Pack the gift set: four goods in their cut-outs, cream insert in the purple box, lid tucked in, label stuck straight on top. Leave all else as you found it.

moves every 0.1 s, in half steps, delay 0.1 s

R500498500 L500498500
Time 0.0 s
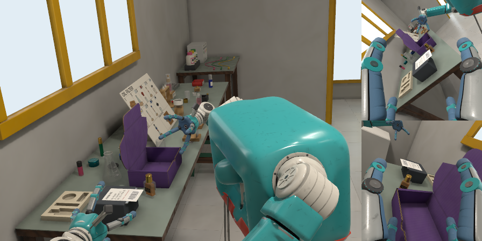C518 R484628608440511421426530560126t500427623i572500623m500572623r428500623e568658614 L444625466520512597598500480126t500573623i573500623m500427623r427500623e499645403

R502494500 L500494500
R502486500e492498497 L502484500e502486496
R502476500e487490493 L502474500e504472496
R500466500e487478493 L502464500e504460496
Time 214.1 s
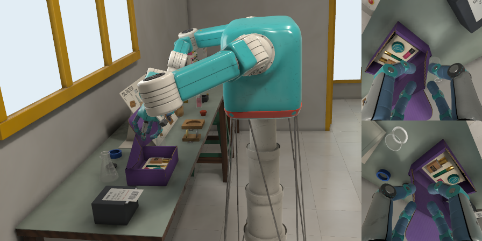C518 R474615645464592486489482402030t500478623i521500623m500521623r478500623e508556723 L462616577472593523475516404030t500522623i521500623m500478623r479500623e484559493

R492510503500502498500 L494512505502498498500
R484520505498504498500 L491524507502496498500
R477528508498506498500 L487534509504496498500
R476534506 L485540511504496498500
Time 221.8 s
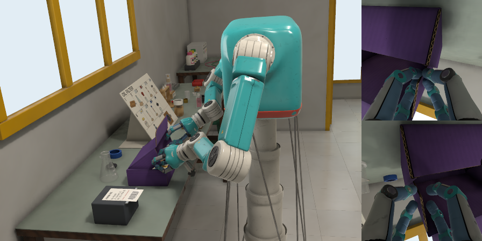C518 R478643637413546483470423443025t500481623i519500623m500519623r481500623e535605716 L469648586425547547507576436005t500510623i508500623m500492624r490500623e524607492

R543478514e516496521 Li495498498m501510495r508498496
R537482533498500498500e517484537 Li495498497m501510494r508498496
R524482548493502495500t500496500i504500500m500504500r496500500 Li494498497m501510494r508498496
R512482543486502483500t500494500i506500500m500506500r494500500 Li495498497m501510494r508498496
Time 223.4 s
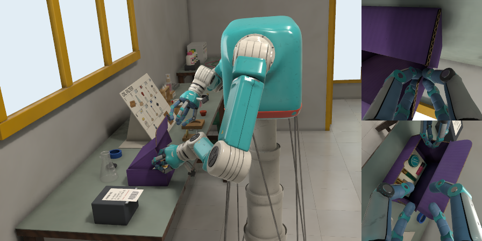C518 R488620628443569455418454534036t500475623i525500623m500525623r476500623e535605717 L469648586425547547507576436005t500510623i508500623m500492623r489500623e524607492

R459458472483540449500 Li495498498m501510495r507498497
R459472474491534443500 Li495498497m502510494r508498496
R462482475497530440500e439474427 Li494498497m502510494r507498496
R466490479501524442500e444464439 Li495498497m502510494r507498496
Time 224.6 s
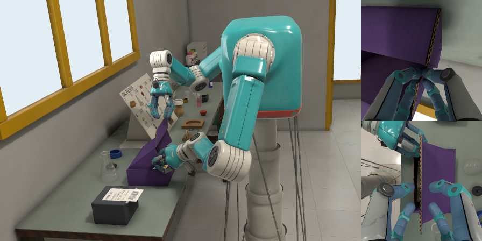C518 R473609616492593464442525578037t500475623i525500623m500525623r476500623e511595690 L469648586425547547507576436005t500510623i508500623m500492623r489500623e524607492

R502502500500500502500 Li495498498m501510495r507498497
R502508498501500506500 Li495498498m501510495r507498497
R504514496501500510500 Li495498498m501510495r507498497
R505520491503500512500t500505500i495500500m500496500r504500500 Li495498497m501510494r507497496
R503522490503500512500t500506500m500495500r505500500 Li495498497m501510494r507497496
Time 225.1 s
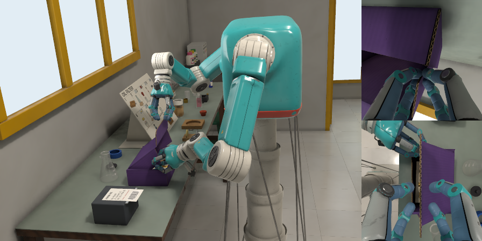C518 R473612616488593464441523578037t500475623i525500623m500525623r476500623e512596691 L469648586425547547507576436005t500510623i508500623m500492624r489500623e524607492

R501524490501500510500i495500500 Li495498497m501510494r507497496
R499524492t500502499i497500499m500497499r503500499 Li495498498m501510495r507497497
R499520492500500502500t500506498i491500497m500492497r508500497 Li495498498m501510495r507497497
R499514494t500501500i499500500m500498500r501500500 Li495498497m501510495r507497497
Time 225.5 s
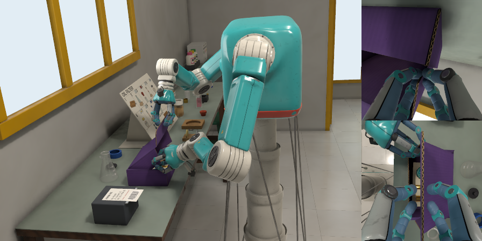C518 R473617614482592465440518578026t500481623i520500623m500520623r480500623e514598690 L469648586425547547507576436005t500510623i508500623m500492624r489500623e524607492

R500508496t500499501m500500501 Li495498497m501510494r507497497
Li495498497m501510494r507497496
Li495498497m501510494r507497496
R500498500t500504500i496500500m500497500r503500500 Li495498497m501510494r507497496
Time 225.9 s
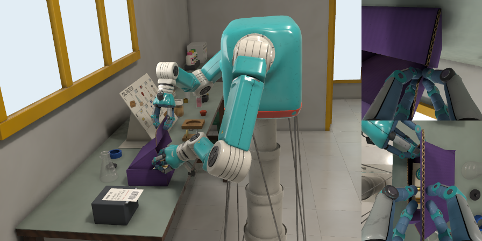C518 R473620613482592465440518578023t500482623i518500623m500518623r482500623e514599690 L469648586425547547507576436005t500510623i508500623m500492624r489500623e524607492

Rt500506500i495500500m500495500r504500500 Li495498498m501510495r507497497
Ri495500500r504500500 Li495498498m501510495r507497497
Rt500506500i495500500m500495500r504500500 Li495498497m501510494r507497497
Rt500506500i495500500m500495500r504500500 Li495498497m501510494r507497497
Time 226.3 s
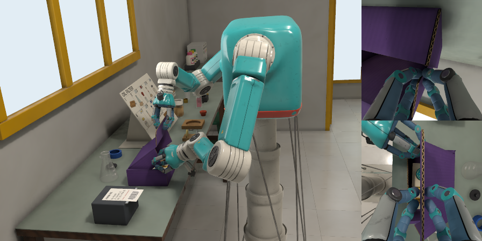C518 R473620613482592465440518578014t500487623i514500623m500514623r485500623e514599690 L469648586425547547507576436005t500510623i508500623m500492624r489500623e524607492

Rt500506500i495500500m500495500r504500500 Li495498497m501510494r507497496
Rt500503500i494500500m500495500r505500500 Li495498497m501510494r507497496
Rt500500499i499500499m500495500r505500500 Li495498497m501510494r507497496
Rm500500499r505500500 Li495498498m501510495r507497497
Rt500505497i494500497m500496497r503500498 Li495498498m501510495r507497497
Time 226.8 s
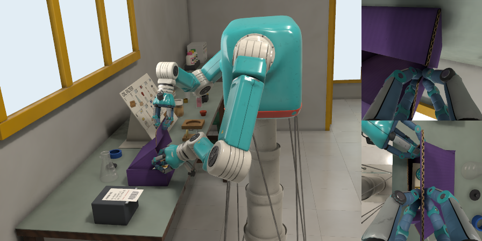C518 R473619613482592465440518578006t500490624i510500624m500510624r490500624e514599690 L469648586425547547507576436005t500510623i508500623m500492623r489500623e524607492

Rt500509496i489500495m500491495r507500495 Li495498497m501510494r507497497
Rt500512495i484500493m500486493r511500493 Li495498497m501510494r507497497
Rt500511495i484500492m500486493r512500493 Li495498497m501510494r507497497
Li495498498m501510495r507497497
Rm500487492 Li495498498m501510495r507497497
Li495498497m501510494r507497496
Li495498497m501510494r507497497
R502498500 Li495498497m501510494r507497497
R504498500503500506500 Li495498498m501510495r507497497
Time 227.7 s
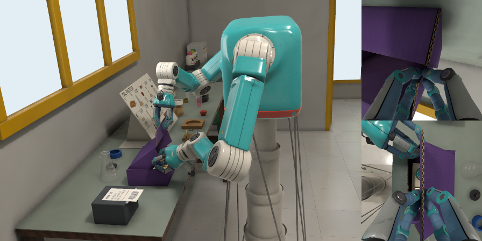C518 R473620613482592465440518578003t500492624i508500624m500508623r491500622e514599690 L469648586425547547507576436005t500510623i508500623m500492624r489500623e524607492

R508500499503500514500 Li495498498m501510495r507497497
R512500499504500524500 Lt501498499i495498497m501510495r507497497
R516502499507500532500 Lt501498499i494498497m501510494r507497497
R520504496507500535500 Li495498497m501510494r507497497
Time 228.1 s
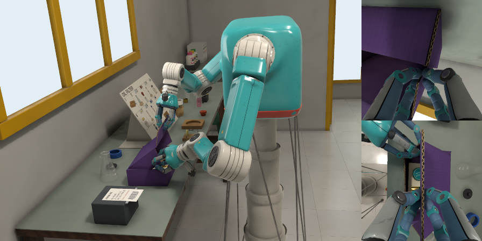C518 R474620613470590468438508578003t500492624i508500624m500508623r491500622e516600691 L469648586425547547507576436005t500510623i508500623m500492624r490500623e524607492

R520504496507500537500 Li495498497m501510494r507497496
R520506496507500537500e513510513 Li495498497m501510494r507497496
R518508496507498537500e513510511 Li494498497m501510495r506497497
R516510497507498537500e515512509 Li494498497m501510495r506497497
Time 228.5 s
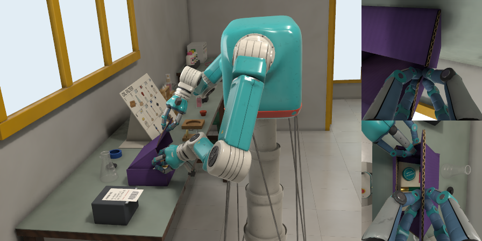C518 R477621612446579472439486578002t500493624i508500624m500508623r491500622e519603693 L469648586425547547507576436005t500510623i508500623m500492624r490500623e524607492

R516510497507500537500e516514505 Li494498497m501510495r506497497
R516512497507500537500e516514503 Li494498497m501510494r506497497
R514514497507500535500e516514503 Li494498497m501510494r506497497
R510510499504500526500e512512501 Li494498497m501510494r506497497
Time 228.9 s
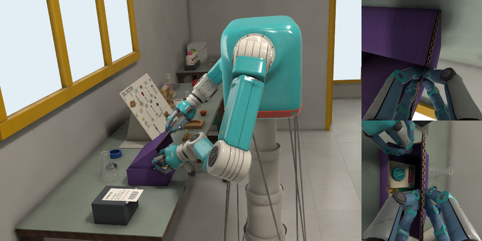C518 R480623611426562476446465577002t500493624i508500624m500508623r491500622e522605694 L469648586425547547507576436005t500511623i508500623m500492624r490500623e524607492

R508508499503500516500e508508501 Li494498497m501510495r506497497
R504504500503500508500 Li494498497m501510495r506497497
Li494498497m501510495r506497497
Li494498497m501510494r506497497
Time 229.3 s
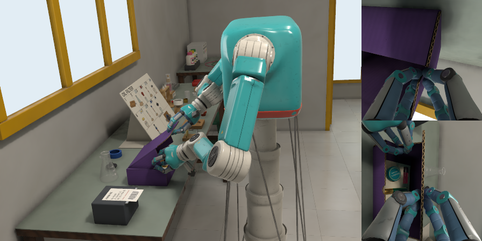C518 R481624611419554477450458576002t500493624i508500624m500508623r491500622e524607695 L469648586425547547507576436005t500511623i508500623m500492624r490500623e524607492

Li494498497m501510494r506497497
Li496499498m501508496r505498498
Lt500499500i499500499m500503499r502499499
Lt500501500i501500500m500499500r499500500
Lt500502500i502500500m500498500r498500500
Ri485499491m501488493r511499493 Lt500504500i503500500m500496500r496500500
Lt500504500i504500500m500496500r495500500
Lt500508500i508500500m500489499r493500500
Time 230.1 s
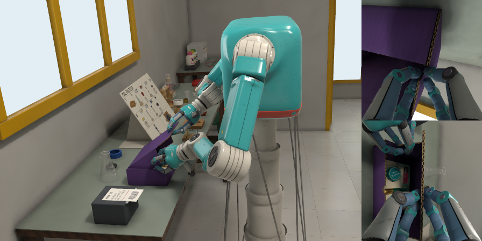C518 R481624611419554477450458576002t500492624i508500624m500508623r491500622e524607695 L468648586425546547507577436012t500514623i511500623m500489624r487500623e524607492

Lt500508500m500492499r495500500
Lt500508500i506500500
Lt500508501m500498500
L504500498t500510502i505500500m500497500r496500500
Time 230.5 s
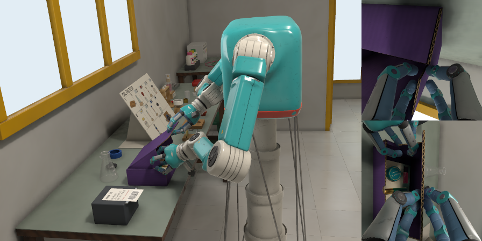C518 R481624611419554477450458576002t500493624i508500624m500508623r491500622e524607695 L468647586425546547507577436024t500518621i518500623m500481623r482500623e524607492

L510498497t500511502
L518494496t500510502
L532488495500502498500t500508502r499500500
L543482492t500513502i507500500m500493500r493500500
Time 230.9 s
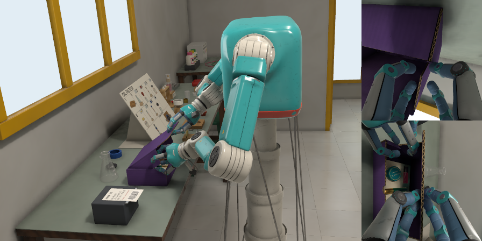C518 R481624611419555477450458576002t500493624i508500624m500508623r491500622e524607695 L471646586425546547507577436034t500526622i522500623m500479623r478500623e524607491

L545478482t500518500i515500500m500485500r485500500
L535478471t500508500m500486500
Ri485499491m501488493r511499494 L520482454t500500499
Ri485499491m501488493r511499494 L507488443500502500500e512452451
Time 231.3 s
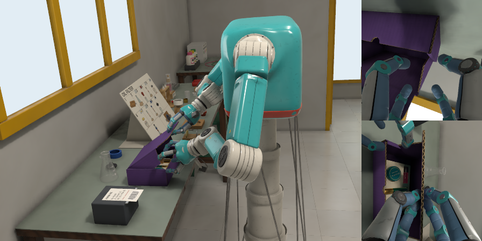C518 R481624611419554477450458576002t500493624i508500624m500508623r491500622e524607695 L479642581426547548507577436061t500541623i534500623m500466623r466500623e530605486

Ri485499491m501488493r511499494 L499494448t500497500
Ri485499491m501488493r511499494 L497496464
Ri485499491m501488493r511499493 L498496482
Ri485499491m501488493r511499493
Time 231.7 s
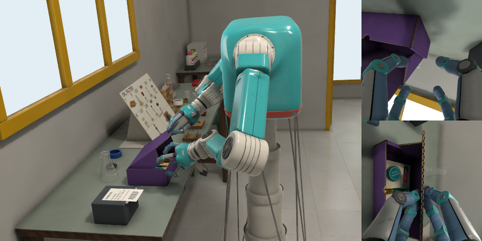C518 R481624611419555477450458576002t500492624i508500624m500508623r491500622e524607695 L479641571426547549506577436060t500537623i537500623m500464623r464500623e532596478

Ri485499491m501488494r511499494
Ri485499491m501488493r511499494
Ri485499491m501488493r511499494
Ri485499491m501488493r511499494
Ri485499491m501488493r511499494 L500498500
Ri485499491m501488493r511499494
Ri485499491m501488493r511499494 L500498500
Ri485499491m501488493r511499494
Ri485499491m501488494r511499494 L500498500
Ri485499491m501488494r511499494
Ri485499491m502488493r511499494 L494494497498500498500t500508500i508500500m500491500r492500500
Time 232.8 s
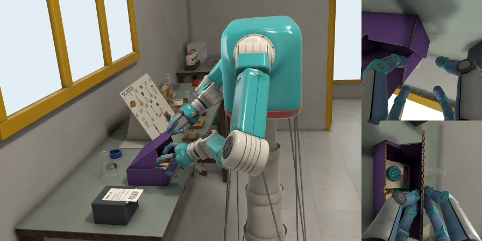C518 R481624611419555477450458576002t500492624i508500624m500508623r491500622e524607695 L478641571426547549506577436060t500537623i537500623m500464623r463500623e532595477

Ri485499491m502488493r511499494 L481486492497502494500t500517500i517500500m500483500r483500500
Ri485499491m502488493r511499494 L461470488495506488500t500523500i524500500m500476500r476500500
Ri485499491m502488493r511499494 L436452484492510483500t500527500i527500500m500473500r473500500
Ri485499491m502488493r511499494 L423438493492510479500i522500499m500478499r478500499
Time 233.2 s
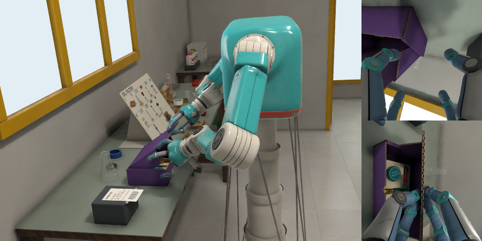C518 R481624611419554477450458576002t500492624i508500624m500508623r491500622e524607695 L472637569431553549509574434099t500556624i555500624m500445624r445500624e526590476

Ri485499491m502488493r511499494 L421428513492510479500i513500499r487500499
Ri485499491m502488493r511499493 L429426539492512481500t500505499
Ri485499491m502488493r511499494 L441426560494514480500t500502500m500499500
Ri485499491m502488493r511499494 L451432579496514480500t500501500
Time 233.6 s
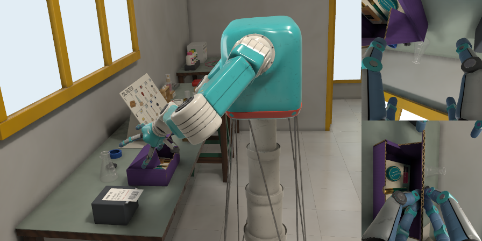C518 R481624611419555477450458576002t500492624i508500624m500508623r491500622e524607695 L456623574444565551514568428126t500573623i573500623m500427623r427500623e505571477

Ri485499491m502488493r511499494 L460440592498514482500e410458570
Ri485499491m502488493r511498494 L467452599500514482500
Ri485498491m502488493r511498494 L469462605500514482500
Ri485498491m502488493r511498494 L470478607500514482500
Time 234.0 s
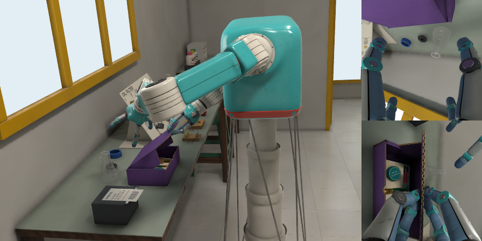C518 R481624611419554477450458576002t500492624i508500624m500508623r491500622e524607695 L447612594459572555515565426126t500573623i573500623m500427623r427500623e485562492

Ri485498491m502488493r511498494 L468496607502516482500
Ri485498491m502488493r511498494 L469522599502516480500
Ri485498491m502488493r511498494 L470546587502516478500
Ri485498491m502488493r511498494 L474570569502518474500
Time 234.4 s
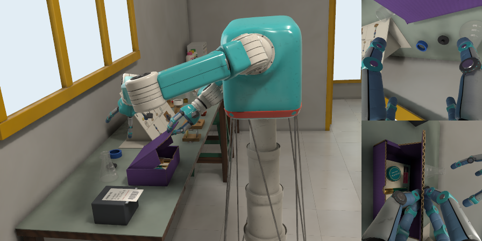C518 R481624611419555477450458576002t500492624i508500624m500508623r491500622e524607695 L441615617477577560516564424126t500573623i573500623m500427623r427500623e473561513

Ri485498491m502488493r511498494 L476590550501518470500
Ri485498491m502488494r511498494 L483598534503518470500
Ri485498491m502488494r511498494 L492592521503516472500
Ri485498491m502488493r511498494 L501574512502512480500
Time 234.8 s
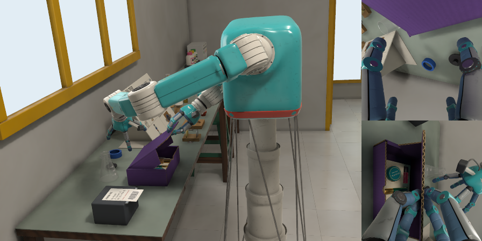C518 R481624611419555477450458576002t500492624i508500624m500508623r491500622e524607695 L437634627504578563520561423126t500573623i573500623m500427623r427500623e472573532

Ri485498491m502488493r511498494 L507552509501506490500
Ri485498491m502488493r511498494 L511534509500502496500
Ri485498491m502488493r511498494 L513524507
Ri485498491m502488493r511498494 L511518507
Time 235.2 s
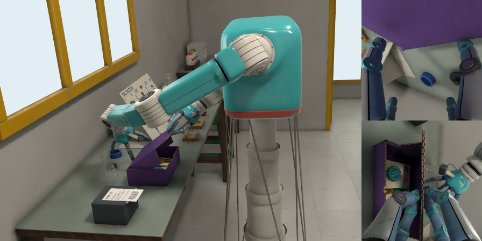C518 R481624611419555477450458576002t500492624i508500624m500508623r491500622e524607695 L439645630513577563521560423126t500573623i573500623m500427623r427500623e475582542

Rt501511494i485498491m502488493r511498494 L508512503
Ri485498491m502488493r511498494 L508506503500500500500
Ri485498491m502488493r511498494 L506502501
Ri485498491m502488493r511498494 Lt500501499
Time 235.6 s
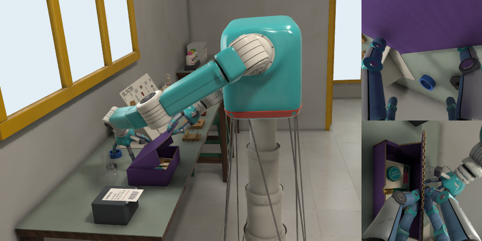C518 R481624611419555477450458576002t500493624i508500624m500508623r491500622e524607695 L440647631513577563520560422126t500572624i573500623m500427623r427500623e476583543

Ri485498491m502488493r511498494
Ri485498491m502488494r511498494 Lt500502499
R502500500500500504500i485498491m502488494r511498494
R502502500503500512500i485498491m502488493r511498494
R504506500504502520500i485498491m502488493r511498494 Lt500502499
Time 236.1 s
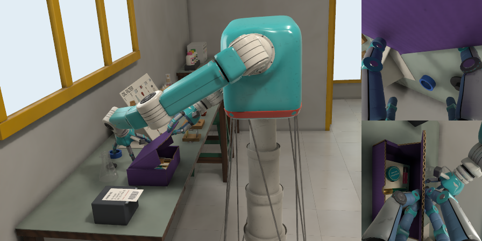C518 R481624611418553477451457576002t500493624i508500624m500508623r491500622e524607695 L440648631513577563520560422126t500572623i573500623m500427623r427500623e476583543

R506508499505504530500i485498491m502488493r511498494
R504512500507504537500i484498491m502488493r511498494e509510491
R504514500510502541500i484498491m502488493r511498494e505508491 Lt500503499
R500516500510500541500i484498491m502488493r511498494e507508491
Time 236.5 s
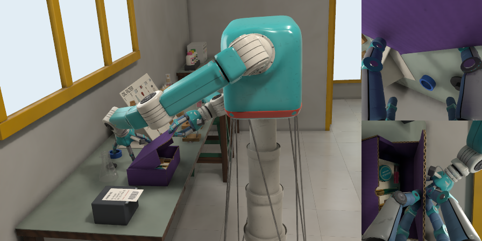C518 R482626611408534481464444575002t500493624i509500624m500508623r491500622e526609693 L440648631513577563520560423126t500572623i573500623m500427623r427500623e476583543

R498518502510500541500i484498491m502488493r511498494e507508489
R496518502510500541500i484498491m502488493r511498494e505506488
R492518503508500541500i484498491m502488493r510498494e505506484 Lt500503499
R490520503508500541500t501510494i484498490m502488493r510498494e504506480 L504500500
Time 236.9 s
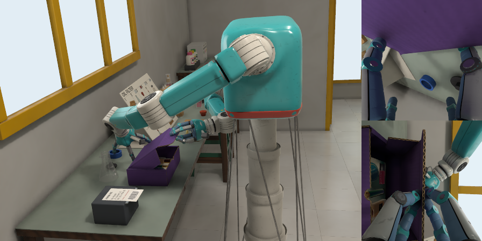C518 R482629611402506482483431570002t500493624i508500624m500508623r492500622e528611691 L440647631512577563520560423126t500572623i573500623m500427623r427500623e476583543

R490520503510500541500t501510494i484498491m502488493r510498494e504508476
R488520503510502539500t501510494i485498491m502488493r510498494e504508474
R486520503507502537500t501510494i485498491m502488493r510498494e503508470
R486518503505500528500t500505497i492499496m501494497r505499497e504506474
